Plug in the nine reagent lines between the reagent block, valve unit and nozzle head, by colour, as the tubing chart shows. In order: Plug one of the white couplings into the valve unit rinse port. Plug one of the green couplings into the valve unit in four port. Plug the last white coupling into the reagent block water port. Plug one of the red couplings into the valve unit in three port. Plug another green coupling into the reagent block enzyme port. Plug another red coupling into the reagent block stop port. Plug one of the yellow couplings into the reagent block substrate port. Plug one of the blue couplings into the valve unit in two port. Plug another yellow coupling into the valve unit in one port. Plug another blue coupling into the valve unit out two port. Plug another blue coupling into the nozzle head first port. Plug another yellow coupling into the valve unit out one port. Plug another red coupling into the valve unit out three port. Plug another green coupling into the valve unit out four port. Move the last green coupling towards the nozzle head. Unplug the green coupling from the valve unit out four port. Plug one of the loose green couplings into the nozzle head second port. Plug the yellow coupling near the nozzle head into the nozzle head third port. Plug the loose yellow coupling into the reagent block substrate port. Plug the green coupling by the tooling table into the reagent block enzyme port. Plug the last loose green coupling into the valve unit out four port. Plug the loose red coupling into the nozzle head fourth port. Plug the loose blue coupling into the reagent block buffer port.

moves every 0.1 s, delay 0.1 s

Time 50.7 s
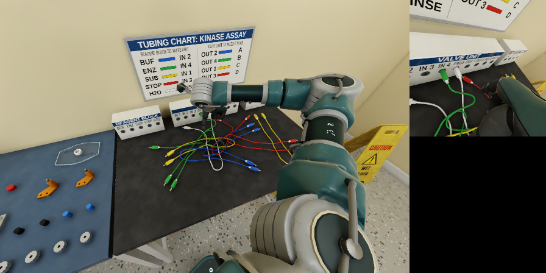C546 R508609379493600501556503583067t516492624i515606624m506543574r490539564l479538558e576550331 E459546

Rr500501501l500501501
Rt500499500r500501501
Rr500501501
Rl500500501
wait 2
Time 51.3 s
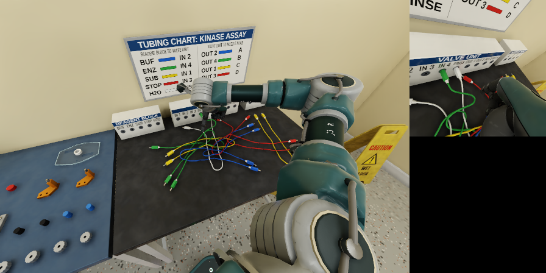C546 R508609378493600501556503583072t515488623i515606624m506544575r490540566l479539560e576550331 E459546

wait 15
R491492500501500503500t500507501i500491502
R481488502503500506500t500513501i500485502
R470500504505500510500t500514500i500484497
R464518505506501512500t500512495i500488492
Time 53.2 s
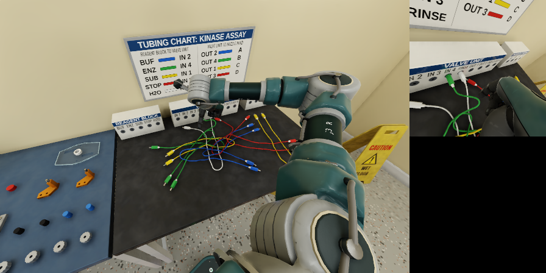C546 R500607380485599505555504583052t515500624i515590625m506544575r490540566l479539560e573549333 E459546

R468532504505501511500t500511489i500489485
R476538502504500508500t501512484i501489486
R485533501503500506500t501510487i501490491
R491523500502500504500t501511493i501490497
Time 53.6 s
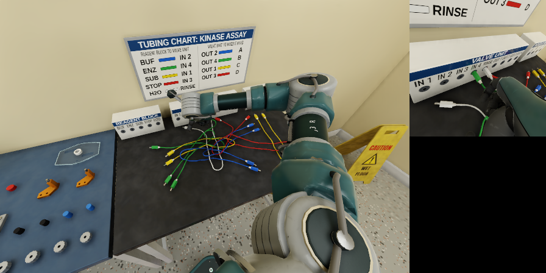C546 R489621382473596511555506583029t516515609i516575608m506544575r490540566l479539560e566553336 E459546

R495512499t500510497i501490499
Rt501511499i501495500
Rt500506500i500498500
Rt500500499i501496498m500500499r500500499l500500499
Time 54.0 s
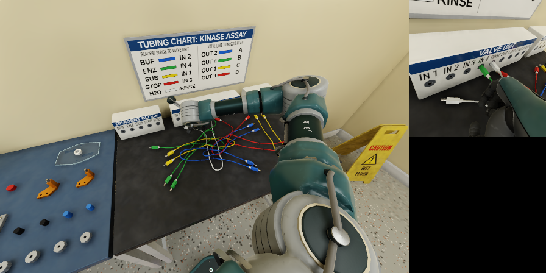C546 R488625382471595512555506583013t517527606i517567608m506544575r490540566l479539560e565554337 E459546

Rt500496500i500497500m500500499r499500500l501500500
Rt500501500m499500500r500500501
Rt501503500i500500501m500500501r500500501
hold
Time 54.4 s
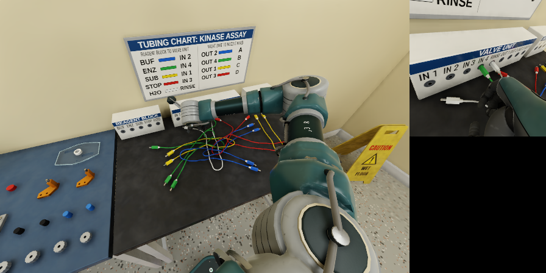C546 R488625382471595512555506583012t517527606i518564608m506543574r490540566l479539560e565554337 E459546

Rt500506498i501493497m500500498r500500498l500501498
Rt500501500i499500500m500501500r500500499l500501500
Ri500502501m500500501r500500501
Rm500500501r500500501l500500501
